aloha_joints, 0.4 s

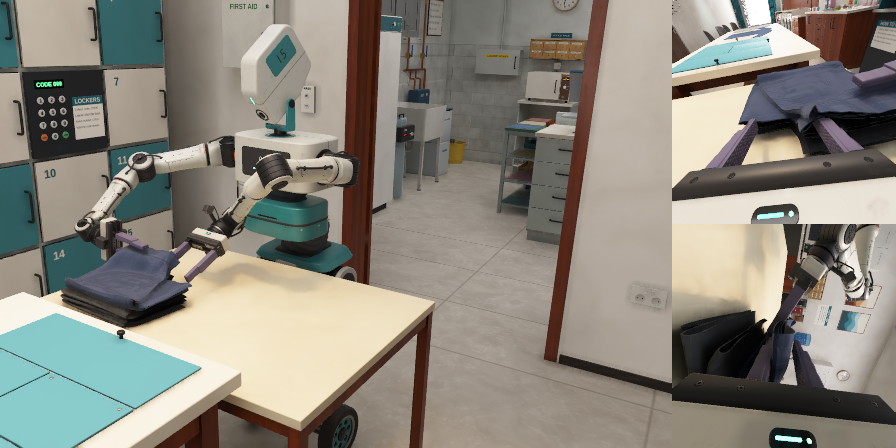R joints 81 42 -119 57 17 78 147, 533 -144 102, -3 100 -9, 0 9 100, 32. L joints 100 -2 -128 112 -153 89 133, 522 -13 69, 91 -2 -42, -2 -100 0, 100. Torso joints 305. Base. Camera 1634 1294 725, -79 -54 -29, -57 82 3
[1.740, -0.035, -2.234, 1.947, -2.671, 1.552, 2.330, 0.78, 1.420, 0.737, -2.083, 1.001, 0.288, 1.364, 2.572, 0.25, 0.305, 0.000, 0.000, 0.000]

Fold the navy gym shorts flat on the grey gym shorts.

[1.740, -0.035, -2.234, 1.948, -2.671, 1.552, 2.330, 0.78, 1.421, 0.742, -2.083, 1.009, 0.287, 1.362, 2.570, 0.35, 0.305, 0.000, 0.000, 0.000]
